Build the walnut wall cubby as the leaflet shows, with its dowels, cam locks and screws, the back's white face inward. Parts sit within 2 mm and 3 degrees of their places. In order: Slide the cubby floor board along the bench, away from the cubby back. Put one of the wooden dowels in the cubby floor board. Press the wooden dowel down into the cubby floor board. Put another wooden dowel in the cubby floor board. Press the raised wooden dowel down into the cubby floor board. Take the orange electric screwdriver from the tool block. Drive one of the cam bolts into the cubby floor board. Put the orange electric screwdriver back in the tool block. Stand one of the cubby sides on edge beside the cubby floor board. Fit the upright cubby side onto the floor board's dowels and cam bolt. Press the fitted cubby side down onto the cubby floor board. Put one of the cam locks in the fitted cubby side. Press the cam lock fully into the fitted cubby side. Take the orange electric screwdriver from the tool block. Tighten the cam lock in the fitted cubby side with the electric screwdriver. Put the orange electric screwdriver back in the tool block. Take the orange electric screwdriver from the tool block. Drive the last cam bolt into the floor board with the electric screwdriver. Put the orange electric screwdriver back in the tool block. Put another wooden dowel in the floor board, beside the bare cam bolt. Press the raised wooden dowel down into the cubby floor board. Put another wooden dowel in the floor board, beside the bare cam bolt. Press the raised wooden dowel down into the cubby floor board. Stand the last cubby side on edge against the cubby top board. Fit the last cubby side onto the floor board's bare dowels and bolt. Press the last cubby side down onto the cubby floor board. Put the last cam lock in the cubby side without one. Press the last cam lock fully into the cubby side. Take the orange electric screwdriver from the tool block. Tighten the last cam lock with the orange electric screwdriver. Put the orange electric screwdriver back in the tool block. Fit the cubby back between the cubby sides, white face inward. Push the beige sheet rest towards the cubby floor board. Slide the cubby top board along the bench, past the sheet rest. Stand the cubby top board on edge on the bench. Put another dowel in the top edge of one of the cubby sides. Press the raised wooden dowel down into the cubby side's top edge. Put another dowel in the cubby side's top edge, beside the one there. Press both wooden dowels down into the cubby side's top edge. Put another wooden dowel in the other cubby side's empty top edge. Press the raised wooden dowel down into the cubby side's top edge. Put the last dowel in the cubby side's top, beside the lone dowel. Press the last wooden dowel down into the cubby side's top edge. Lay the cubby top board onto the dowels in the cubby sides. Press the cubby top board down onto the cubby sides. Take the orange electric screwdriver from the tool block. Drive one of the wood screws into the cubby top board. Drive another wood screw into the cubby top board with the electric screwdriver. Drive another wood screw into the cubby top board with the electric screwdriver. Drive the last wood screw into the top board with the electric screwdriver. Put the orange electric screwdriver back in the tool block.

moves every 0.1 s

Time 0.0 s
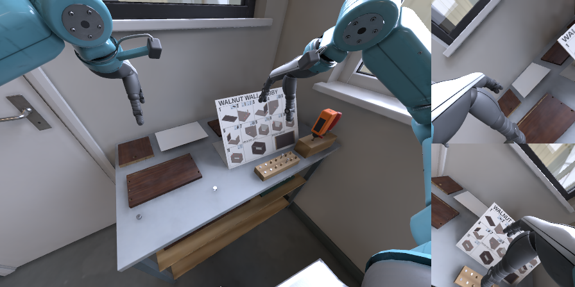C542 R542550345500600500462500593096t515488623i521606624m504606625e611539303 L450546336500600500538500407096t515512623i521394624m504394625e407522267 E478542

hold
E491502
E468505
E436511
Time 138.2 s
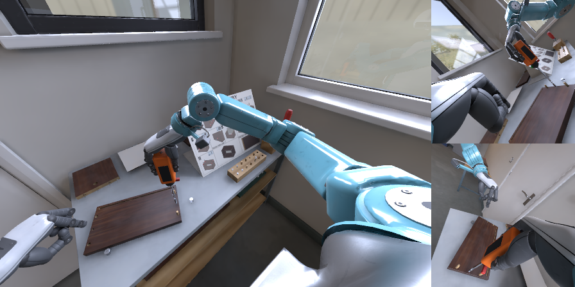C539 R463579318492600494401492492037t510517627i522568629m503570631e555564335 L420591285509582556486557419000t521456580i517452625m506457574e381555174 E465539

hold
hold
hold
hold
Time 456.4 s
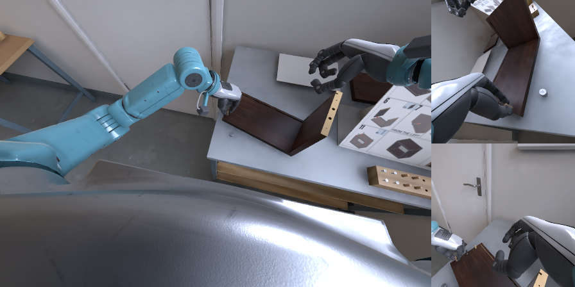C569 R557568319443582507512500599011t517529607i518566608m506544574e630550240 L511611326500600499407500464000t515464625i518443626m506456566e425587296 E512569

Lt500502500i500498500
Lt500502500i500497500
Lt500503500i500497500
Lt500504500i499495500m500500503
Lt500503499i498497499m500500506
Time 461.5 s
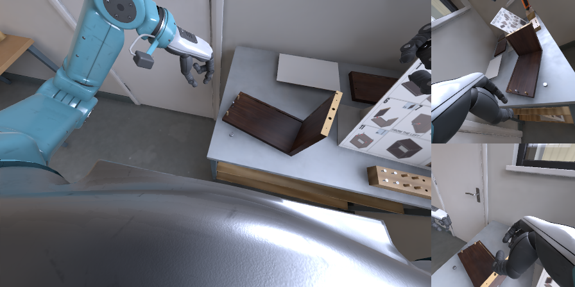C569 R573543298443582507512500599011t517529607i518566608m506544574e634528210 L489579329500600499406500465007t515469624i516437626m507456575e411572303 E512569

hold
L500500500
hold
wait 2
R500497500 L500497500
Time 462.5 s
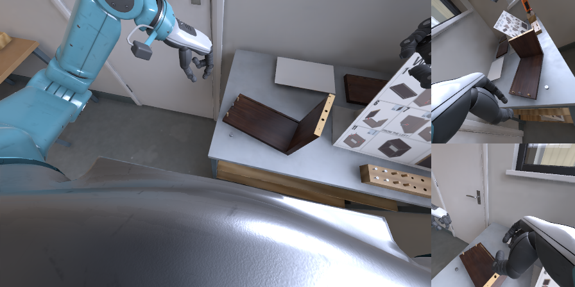C569 R574543300443582507511500599011t517529607i518566608m506544574e634531214 L489577332500600499407499464007t515469624i516437626m507456575e410570306 E512569

R501485503e500492504 L500486501e495478496
Re500500505 L500495501e497489498
R500500501 Le498497499
hold
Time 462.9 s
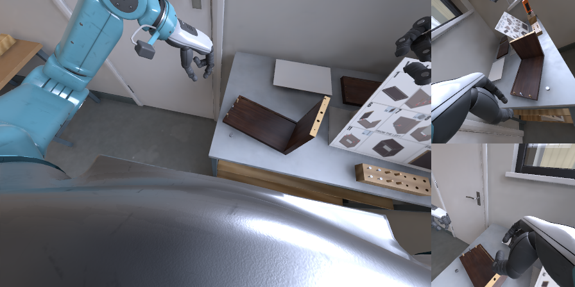C569 R574544302443582507512500599011t517529607i518566608m506544574e635533217 L489579333500600499406499465007t515469624i516437626m507456575e409567306 E512569

hold
L500499500
hold
B498496503
B495490508
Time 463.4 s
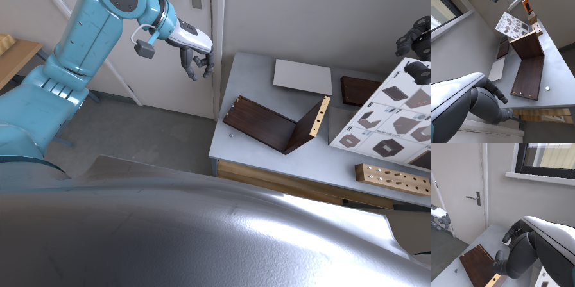C569 R574543302443582507512500599011t517529607i518566608m506544574e635532216 L489578333500600499407499465007t515469624i516437626m507456575e409567306 E512569

B493483514
B491476519
B488469524
B485463529
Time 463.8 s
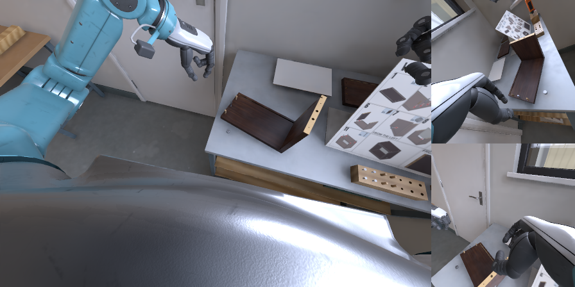C569 R574543302443582507512500599011t517529607i518566608m506544574e636532217 L489578333500600499407499465007t515469624i516437626m507456575e410567304 E512569

B483457534
B482452539
B480447543
B479443545
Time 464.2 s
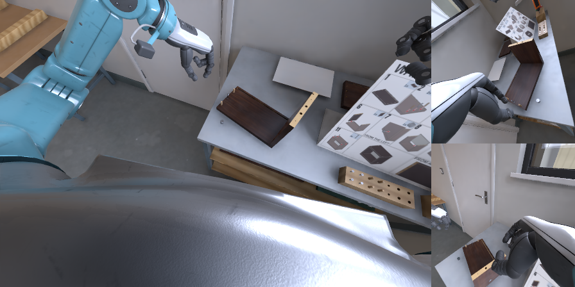C569 R574543302443582507512500599011t517529607i518566608m506544574e635533217 L489578333500600499407499465007t515469624i516437626m507456575e409567306 E512569

B478440548
B477437550
B476435552
B475433553
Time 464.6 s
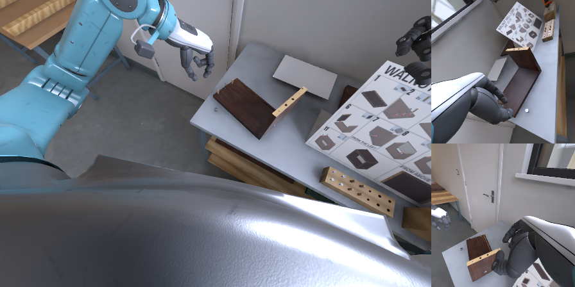C569 R574543302443582507512500599011t517529607i518566608m506544574e635533217 L489578333500600499407500465007t515469624i516437626m507456575e409567306 E512569

B475433554
B476433554
B476434553
B476436551
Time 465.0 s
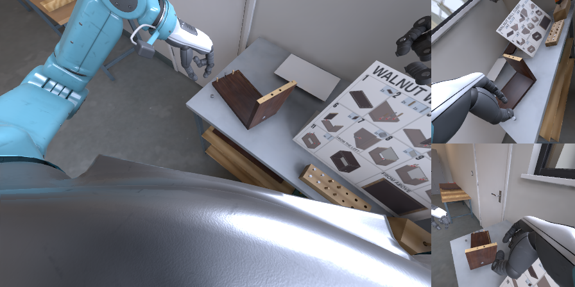C569 R574543302443582507512500599011t517529607i518566608m506544574e635533217 L489578333500600499407499465007t515469624i516437626m507456575e409567306 E512569

B477439549
B479442546
B480445543
B481450540
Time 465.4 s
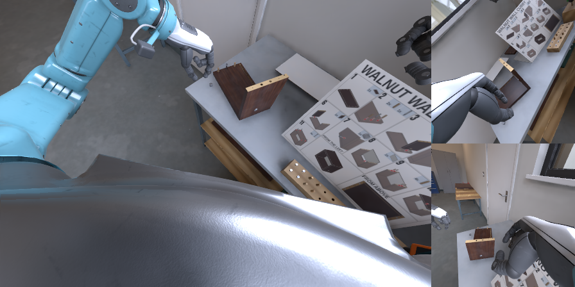C569 R574544302443582507512500599011t517529607i518566608m506544574e634533217 L489578333500600499407499464007t515469624i516437626m507456575e409567306 E512569

B483455536
B485461532
B487468527
B489474521
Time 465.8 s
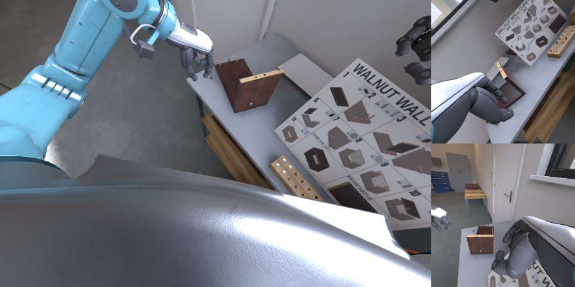C569 R574544302443582507512500599011t517529607i518566608m506544574e634533217 L489578333500600499407499464007t515469624i516437626m507456575e408567306 E512569

B492480515
B495487510
B498495505
hold
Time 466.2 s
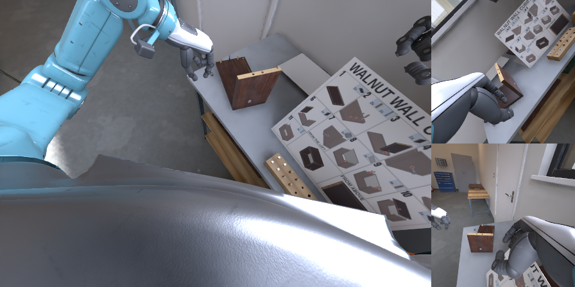C569 R574544302443582507512500599011t517529607i518566608m506544574e634532217 L489578333500600499407499464007t515469624i516437626m507456575e408567306 E512569

hold
hold
hold
E497498
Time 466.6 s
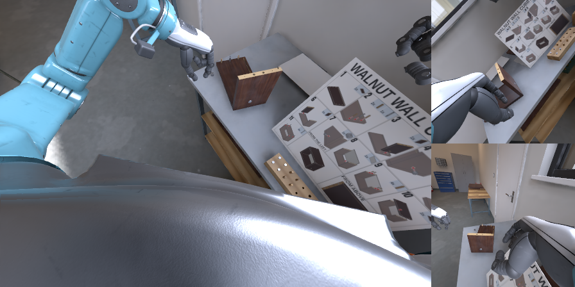C569 R574544302443582507512500599011t517529607i518566608m506544574e634532217 L489578333500600499407499465007t515469624i516437626m507456575e409567306 E512569

E481491
E455479
E423465
E393452
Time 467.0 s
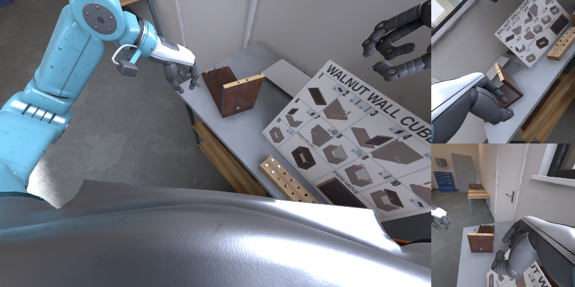C565 R563545312443582498496500600011t517529607i518566608m506544574e636533237 L474579329500600499413499450007t515469624i516437626m507456575e399568290 E503565

E369440
E351432
E342428
E342428
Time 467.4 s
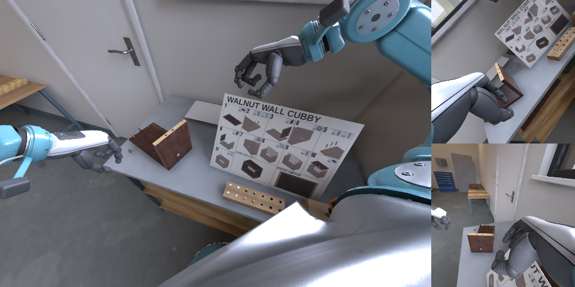C549 R508549330454582465439500580011t517529607i518566608m506544574e611538310 L425584293500600499457499410007t515469624i516437626m507456575e386573218 E468549

E351432
E368440
E392451
E423465
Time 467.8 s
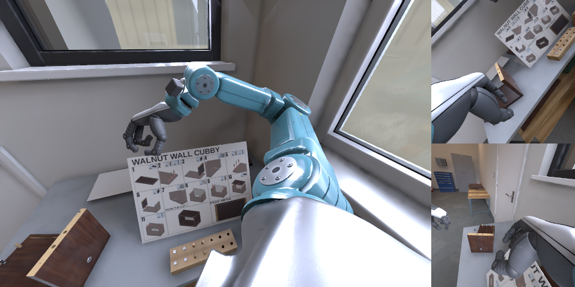C535 R456554317479582447407500536011t517529607i518566608m506544574e554543353 L404589242501600499511499401007t515469624i516437626m507456575e410578158 E437534

E456480
hold
hold
hold
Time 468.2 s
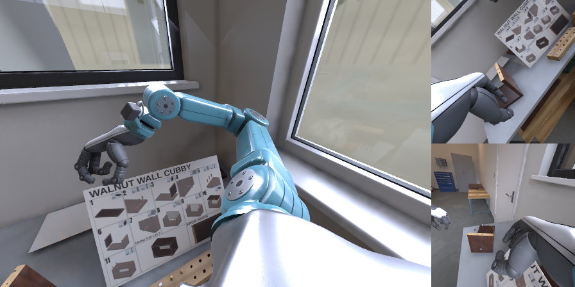C529 R439556305490582444401500516011t517529607i518566608m506544574e527545361 L403591221501600500531499405007t515469624i516437626m507456575e426580140 E425529

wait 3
Rt501500500
Rt515507502i499510505m500500508
Rt537524499i499535509m499512534
Rt545542488i503563497m497557550
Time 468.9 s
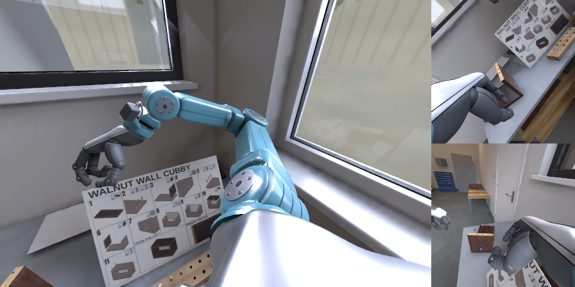C529 R439556305491582444401500516011t526532608i517572612m506543580e527545361 L403591221501600500531499405007t515469624i516437626m507456575e426580140 E425529

Rt532554474i508562484m498600524
Rt502554467i508535485m500595490
Rt492536475i506512491m501554475
Ri503504496
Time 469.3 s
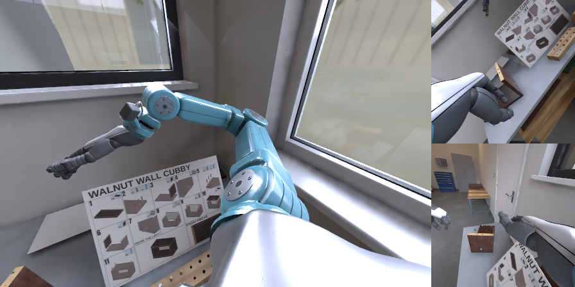C529 R439556305491582444401500516031t562598578i525638602m504649607e527545361 L403591221501600500531499405007t515469624i516437626m507456575e426580140 E425529

Rt495503500i498491508m500494505
Rt497486510i491460525m499452523
Rt490470514i492428526m500408505
Rt478458507i495424513m502408465
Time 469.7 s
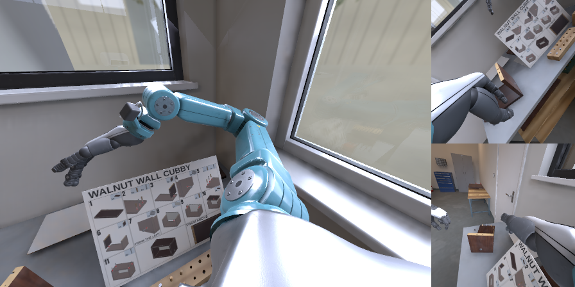C529 R439556305491582444401500516008t555595583i519616620m503620623e527545361 L403591221501600500531499405007t515469624i516437626m507456575e426580140 E425529

Rt469457496i499452501m503444453
Rt476470493i501478497
Rt488485495i500495499m500498491
Rt495496498i500497499m500499494
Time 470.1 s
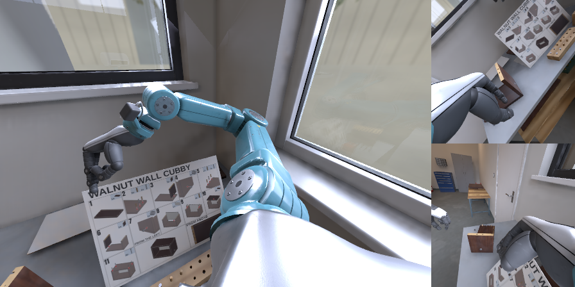C529 R439556305491582444401500516000t524547581i517553626m506544579e527545361 L403591221501600500531499405007t515469624i516437626m507456575e426580140 E425529

R500500502500501500500t499498499i500498499m500500495
R499501508501503498500t497497499
R499502516501507496500i501496499
R498502526502511494500i500498500
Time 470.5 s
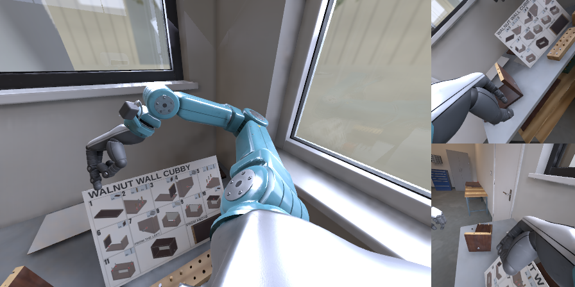C529 R438557308490583445402502521000t521545580i517551625m506544574e528545361 L403591221501600500531499405007t515469624i516437626m507456575e426580140 E425529

R497503535503514492500i500497499
R496503539503515491500
R496504540503516491500
R496504540504517491500
